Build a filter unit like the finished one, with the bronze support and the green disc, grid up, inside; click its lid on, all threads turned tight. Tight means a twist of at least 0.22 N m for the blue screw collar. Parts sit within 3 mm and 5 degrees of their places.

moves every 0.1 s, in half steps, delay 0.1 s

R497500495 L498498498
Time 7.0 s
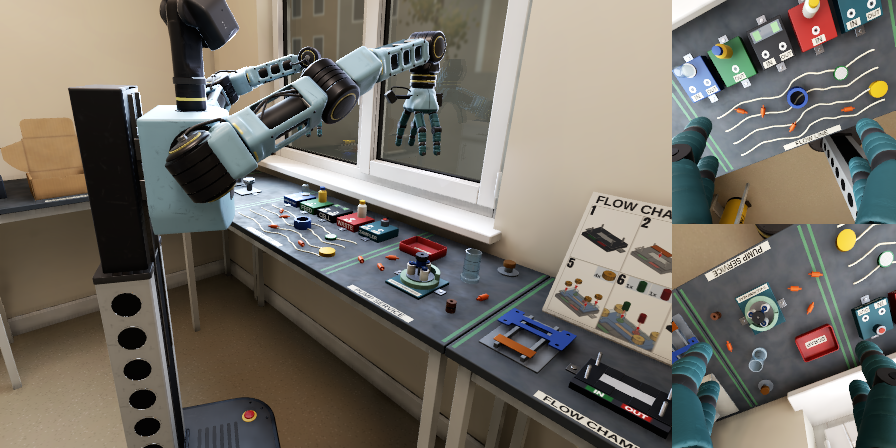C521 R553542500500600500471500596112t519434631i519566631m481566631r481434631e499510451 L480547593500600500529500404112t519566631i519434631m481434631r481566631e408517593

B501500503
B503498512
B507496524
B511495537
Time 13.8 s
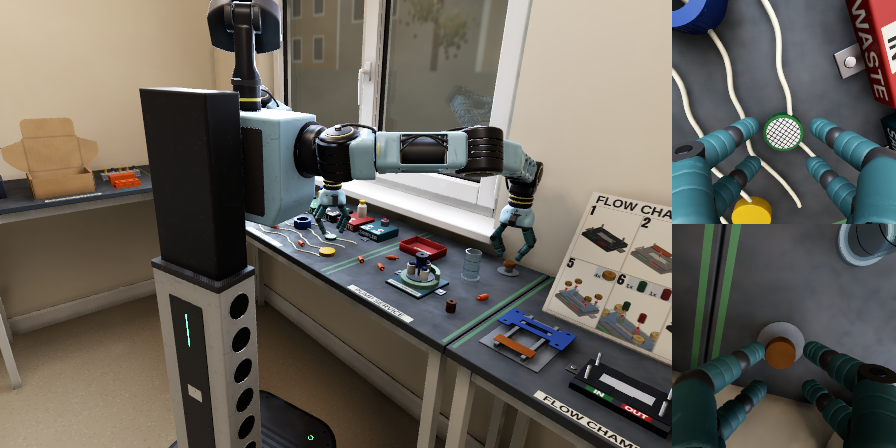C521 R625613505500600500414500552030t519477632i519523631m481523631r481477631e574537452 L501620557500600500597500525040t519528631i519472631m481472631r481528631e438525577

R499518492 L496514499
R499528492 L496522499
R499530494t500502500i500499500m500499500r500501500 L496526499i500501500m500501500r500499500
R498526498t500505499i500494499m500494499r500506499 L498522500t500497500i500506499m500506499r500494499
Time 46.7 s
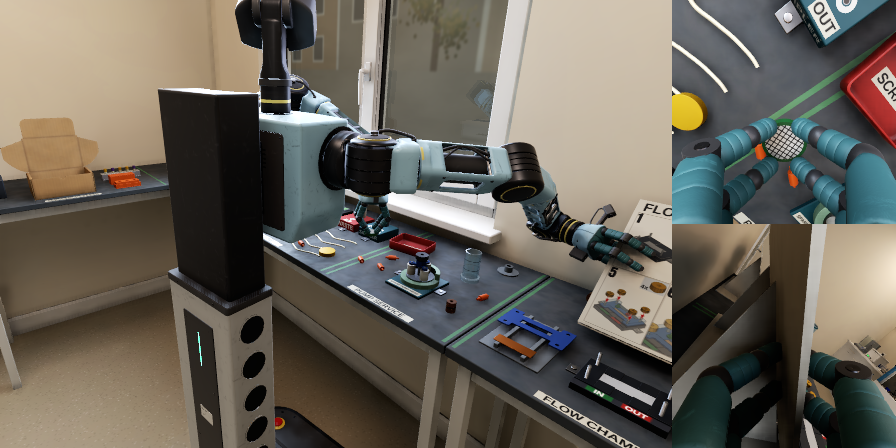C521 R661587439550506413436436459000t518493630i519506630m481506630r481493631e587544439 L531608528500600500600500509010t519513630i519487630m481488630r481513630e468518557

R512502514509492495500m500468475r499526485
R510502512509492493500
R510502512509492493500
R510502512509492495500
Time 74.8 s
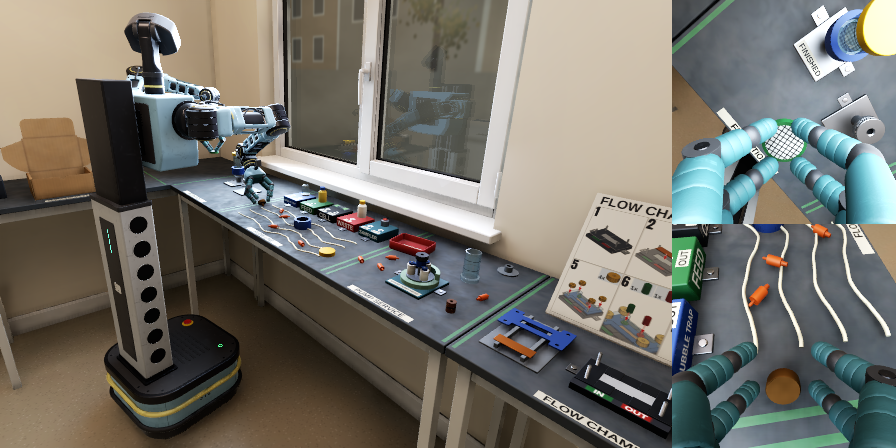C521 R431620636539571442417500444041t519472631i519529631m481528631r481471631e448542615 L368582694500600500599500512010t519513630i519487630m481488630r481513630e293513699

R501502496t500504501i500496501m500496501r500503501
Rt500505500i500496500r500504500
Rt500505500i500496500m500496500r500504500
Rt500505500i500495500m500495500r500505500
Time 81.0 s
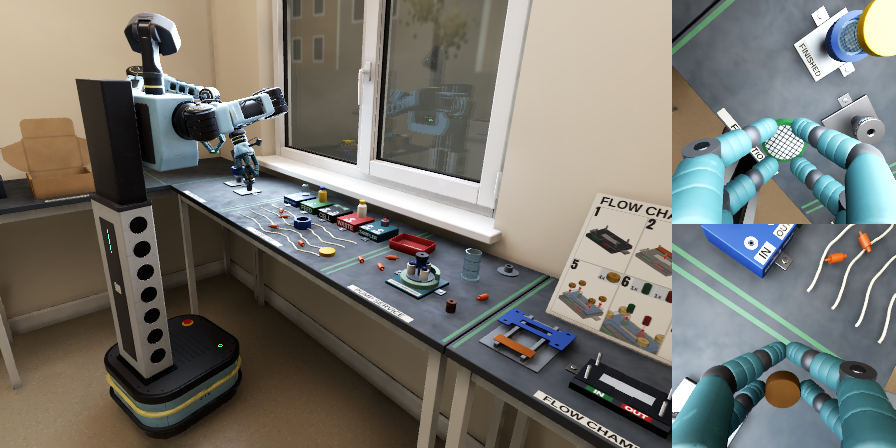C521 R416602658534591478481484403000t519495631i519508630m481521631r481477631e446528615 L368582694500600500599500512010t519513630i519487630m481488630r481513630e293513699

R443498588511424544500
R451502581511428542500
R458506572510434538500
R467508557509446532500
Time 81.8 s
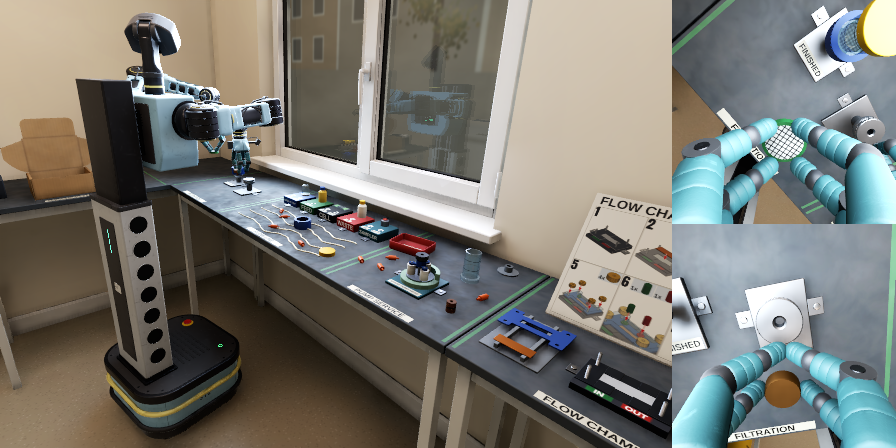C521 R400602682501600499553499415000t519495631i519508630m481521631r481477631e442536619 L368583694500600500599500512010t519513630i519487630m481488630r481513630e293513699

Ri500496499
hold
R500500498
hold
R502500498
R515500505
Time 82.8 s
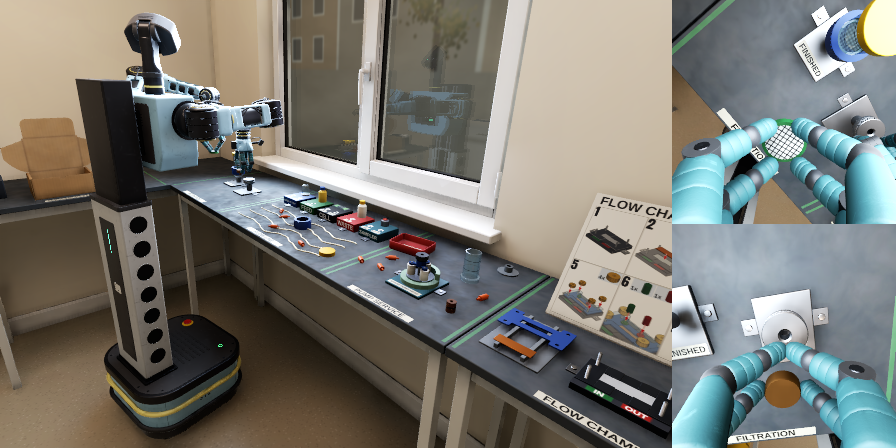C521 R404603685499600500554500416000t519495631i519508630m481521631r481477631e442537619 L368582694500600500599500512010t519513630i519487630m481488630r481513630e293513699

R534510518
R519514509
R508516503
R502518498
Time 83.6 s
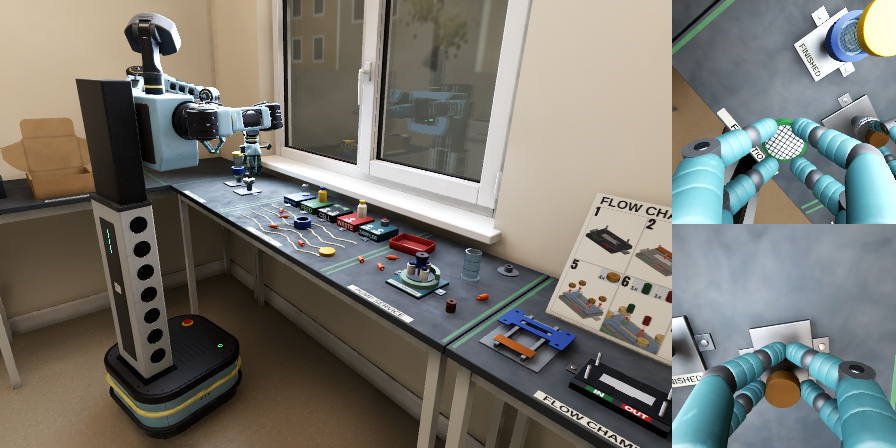C521 R411608689500600500554500416000t519495631i519508630m481521631r481477631e442540620 L368582694500600500599500512010t519513630i519487630m481488630r481513630e293513699

R500512498
R500510498
hold
hold
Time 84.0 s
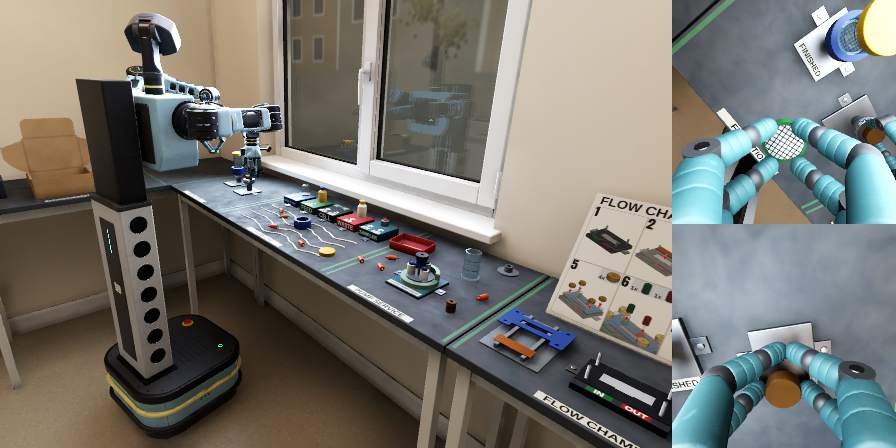C521 R411610689500600500554500416000t519495631i519508630m481521631r481477631e442541620 L368582694500600500599500512010t519513630i519487630m481488630r481513630e293513699

hold
Ri500497499
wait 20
R500500498500500500500
hold
hold
hold
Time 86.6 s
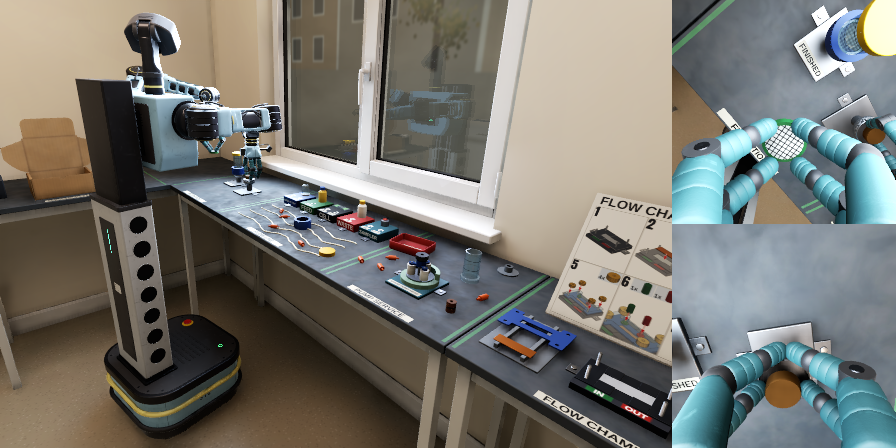C521 R411610689500600499554500416000t519495631i519508631m481521631r481477631e441542620 L368582694500600500599500512010t519513630i519487630m481488630r481513630e293513699

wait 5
Rt500496500i500502499m500497499r500503499
Rt500484501i500513501m500503500r500498500
Rt500477501i500521501m500507500r500494500
R501502496t500479500i500520501m500508500r500494500
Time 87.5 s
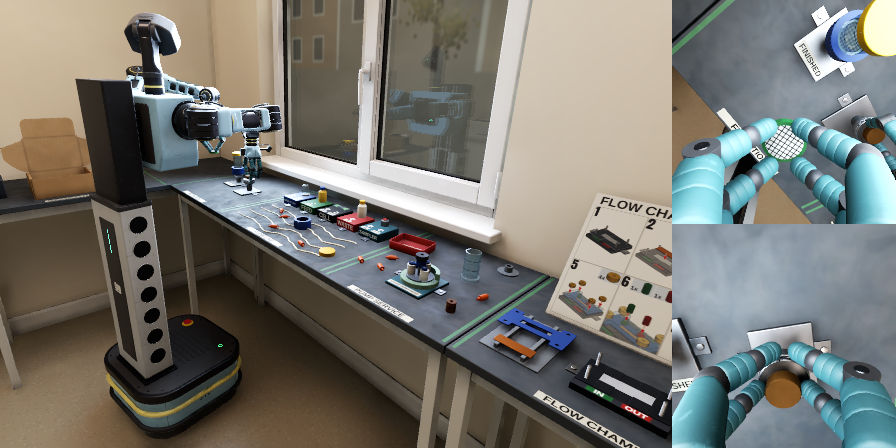C521 R411610689500600500554500416012t519486631i519514631m481522631r481476631e441541620 L368582694500600500599500512010t519513630i519487630m481488630r481513630e293513699

R501500496i500512500
hold
Rt500499500m500501500
hold
hold
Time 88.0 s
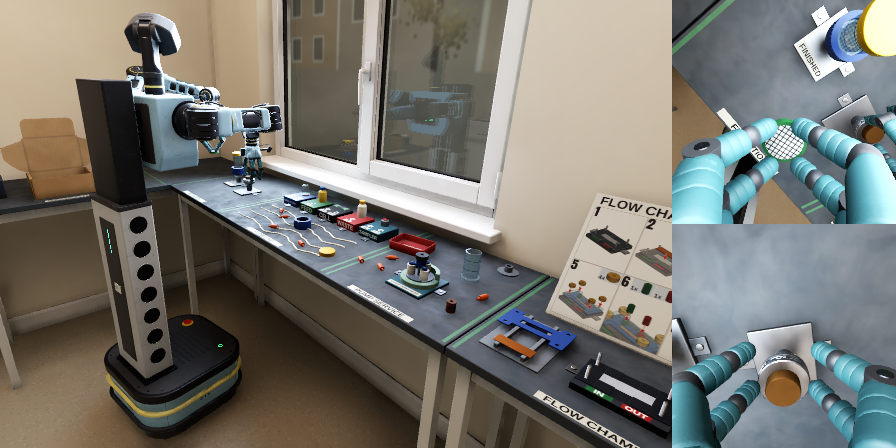C521 R411610689500600500554500416043t519470631i519530631m481529631r481471631e441542620 L368582694500600500599500512010t519513630i519487630m481488630r481513630e293513699

Rt500501500i500499500
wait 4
R500496498
R500494498
R501480496
R499464494
R500442472
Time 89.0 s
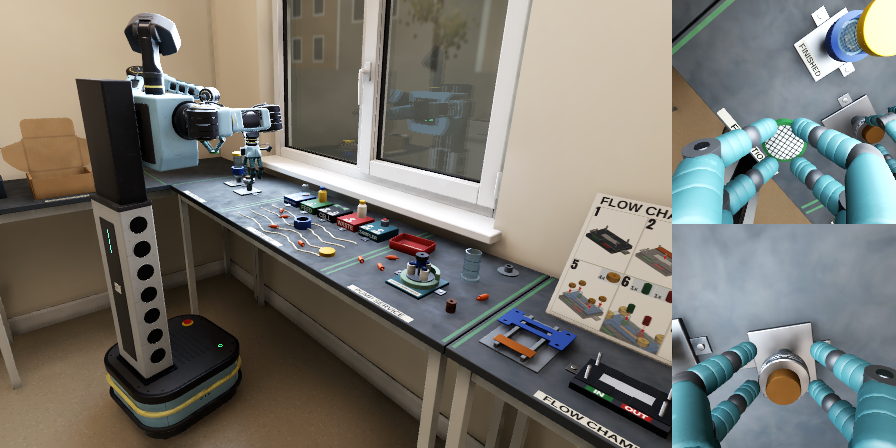C521 R411609689500600500554500416042t519471631i519529631m481529631r481471631e441541620 L368583694500600500599500512010t519513630i519487630m481488630r481513630e293513699

R501426443 L503500496
R502422413 L517508493500490500500
R501426393500500500500 L536518490500478500500
R503432383 L565534486500462500500
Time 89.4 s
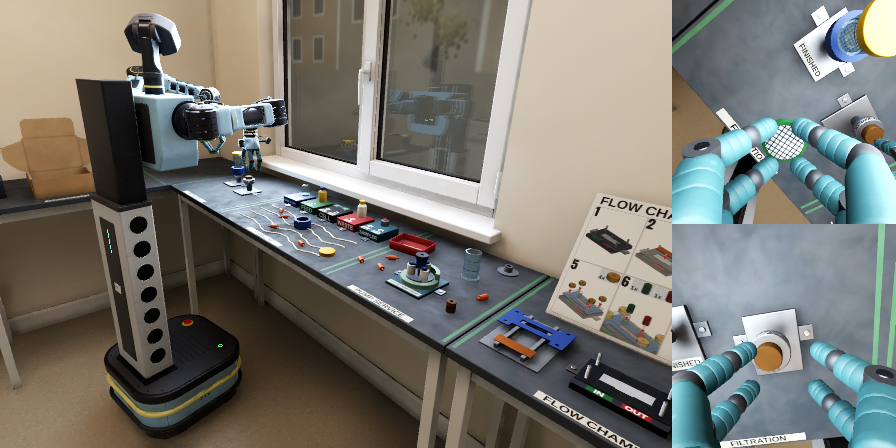C521 R411599682500600500554500416042t519471631i519529631m481529631r481471631e448535615 L368583694500600500599500513010t519513630i519487630m481488630r481513630e294513699

R503438379 L590548482500448500500
R501442379 L607556479500438500500
R501446381 L615562476500432498500
R501454395 L615562476500430498500e636512487
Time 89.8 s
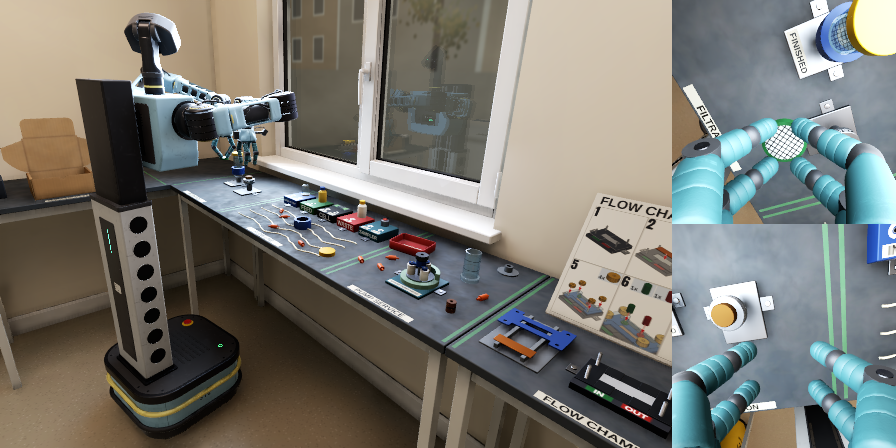C521 R411588663500600501554501416042t519471631i519529631m481529631r481471631e458529601 L381590692499600500592501539010t519513630i519487630m481488630r481513630e310512701

R499466415 L613562476502432498500
R499478445 L599552479502442498500
L580542482503454496500
L550526490501470496500
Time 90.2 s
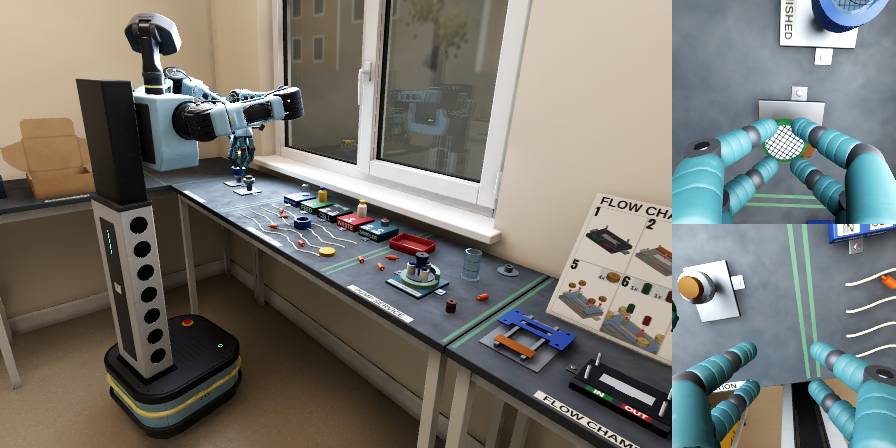C521 R411582648500600501554501416042t519471631i519529631m481529631r481471631e463526591 L400600688498600500571501571010t519513630i519487630m481488630r481513630e332515698

hold
hold
L500500498500498498500
L498500498
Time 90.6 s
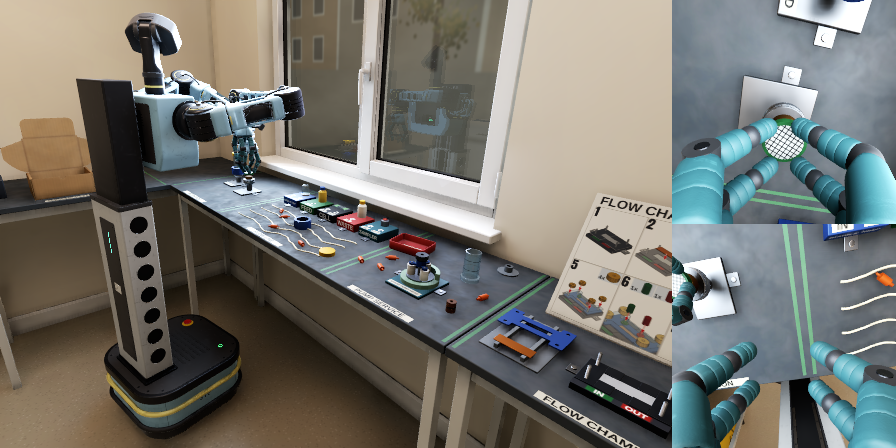C521 R411581647500600500554500416042t519471631i519529631m481529631r481471631e463526591 L407604687500600500561500579010t519513630i519487630m481488630r481513630e338517696

hold
L498502500
L498508500
L498512500
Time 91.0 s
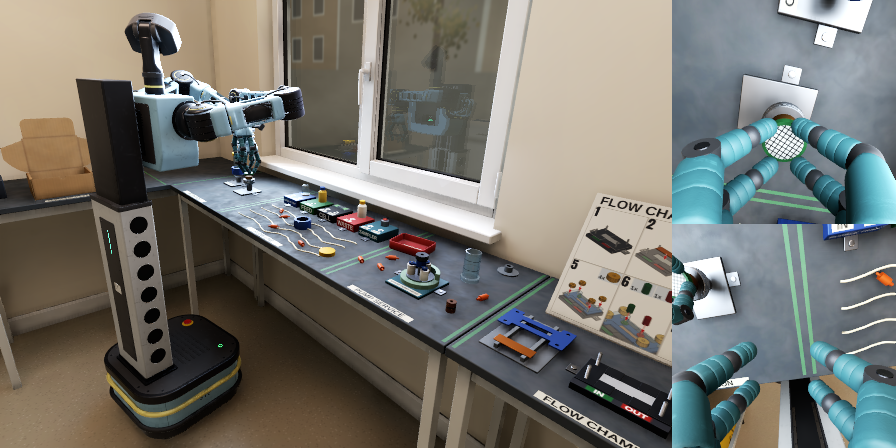C521 R411581647500600500554500416042t519471631i519529631m481529631r481471631e463526591 L407604687500600500561500580010t519513630i519487630m481488630r481513630e338517696

L498516500
L498516500
L498514498
L498510498
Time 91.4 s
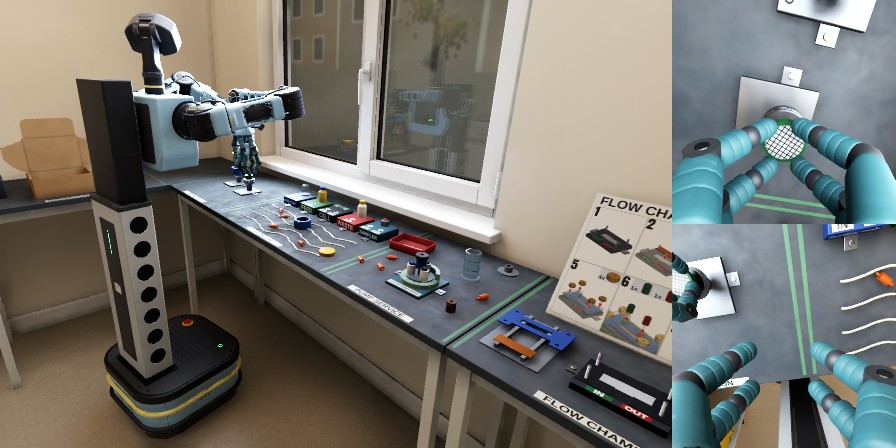C521 R411581647500600500554500416042t519471631i519529631m481529631r481471631e463526591 L407607687500600500560500580010t519513630i519487630m481488630r481513630e338518697

L498508498
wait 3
L498500500
hold
hold
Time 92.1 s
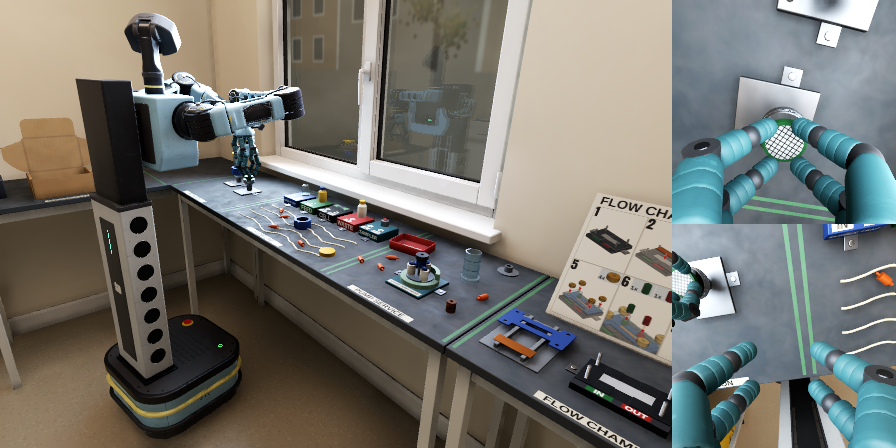C521 R411581647500600500554500416042t519471631i519529631m481529631r481471631e463526591 L407608687500600500560500580010t519513630i519487630m481488630r481513630e339519697

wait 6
Lt499495498i500508497m500508497r500492497
L498502498t500502500i500500499m500500499r500500499
Lt500509501i500491501m500491501r500509501
Lt499512501i500488501m500487501r500512501
Lt499511501i500487502m500488502r500513502
Lt500505501i500493501m500493501r500507501
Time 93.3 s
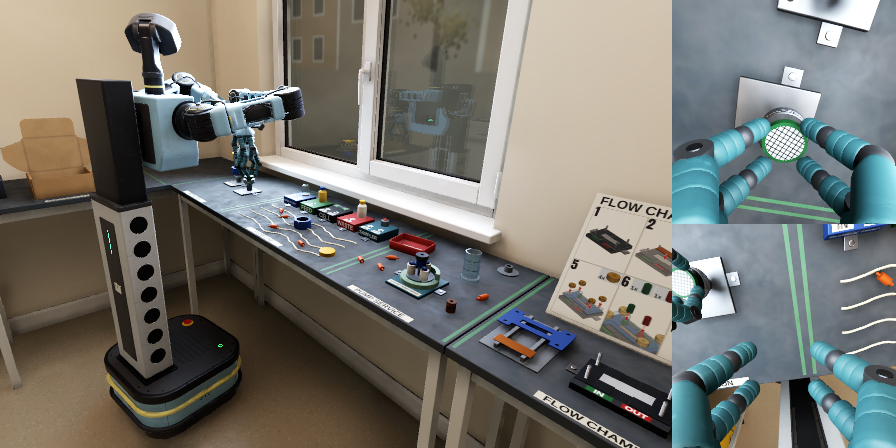C521 R411581647500600500554500416042t519471631i519529631m481529631r481471631e463526591 L407608687500600500560500580027t519522631i519479630m481479630r481521630e339519697

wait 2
Lr500499500
hold
L498490500
L498476500
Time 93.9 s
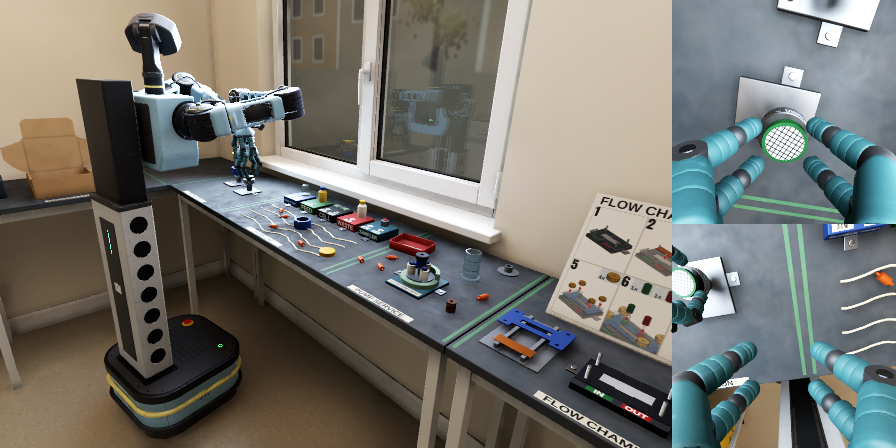C521 R411581647500600500554500416042t519471631i519529631m481529631r481471631e463526591 L407608687500600500561500580034t519525631i519475631m481475631r481525631e339519697

L498460498
L498450498
L498454498
L498470500
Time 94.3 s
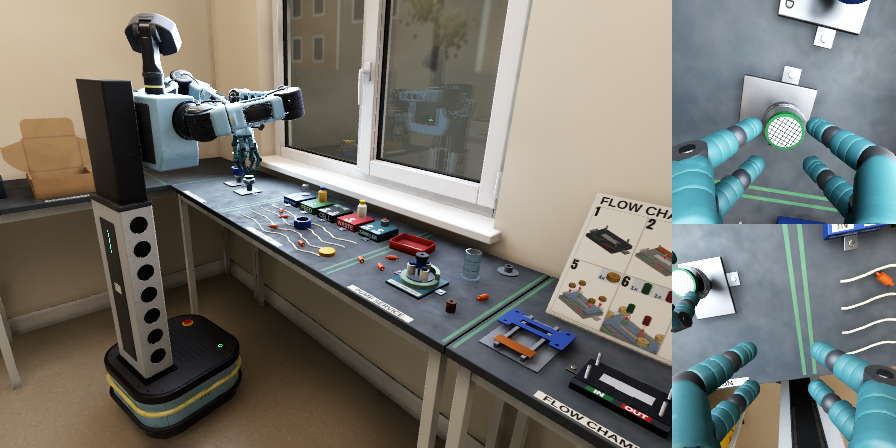C521 R411581647500600500554500416042t519471631i519529631m481529631r481471631e463526591 L407602687500600500560500580034t519525631i519475631m481475631r481525631e337517697

hold
hold
L500498498
hold
hold
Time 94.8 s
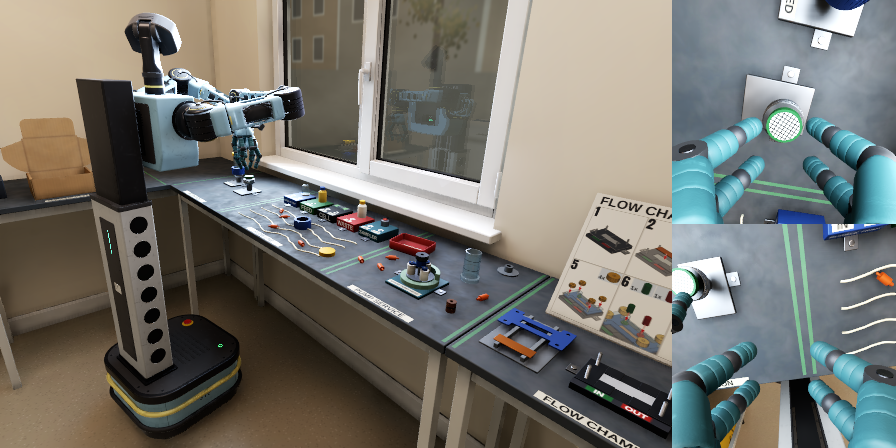C521 R411581647500600500554500416042t519471631i519529631m481529631r481471631e463526591 L407599687500600500561500580034t519525631i519475631m481475631r481525631e336515696

B499495500
B498487500
B496477500
B495468500
